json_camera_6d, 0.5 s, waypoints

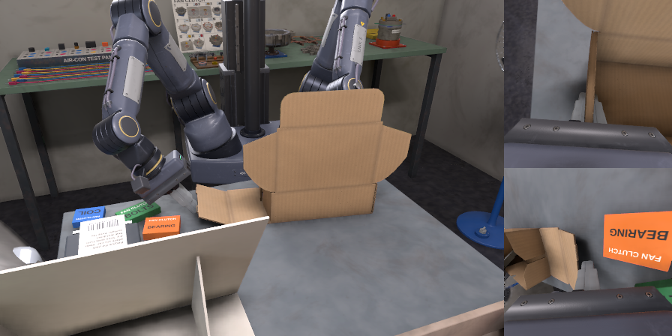R -128 83 861, 58 66 47, -80 59 15, 0. L 243 37 931, 9 99 -12, -99 8 -13, 8. Base. Camera 495, -1 -88 -47
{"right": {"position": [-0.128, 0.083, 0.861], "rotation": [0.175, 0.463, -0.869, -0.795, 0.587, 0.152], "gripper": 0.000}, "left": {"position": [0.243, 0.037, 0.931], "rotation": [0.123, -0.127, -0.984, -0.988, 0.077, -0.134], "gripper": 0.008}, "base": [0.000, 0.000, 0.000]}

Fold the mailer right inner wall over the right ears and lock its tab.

{"right": {"position": [-0.094, 0.045, 0.846], "rotation": [0.174, 0.464, -0.868, -0.764, 0.620, 0.178], "gripper": 0.000}, "left": {"position": [0.245, 0.044, 0.932], "rotation": [0.132, -0.146, -0.980, -0.987, 0.075, -0.144], "gripper": 0.006}, "base": [0.000, 0.000, 0.000]}
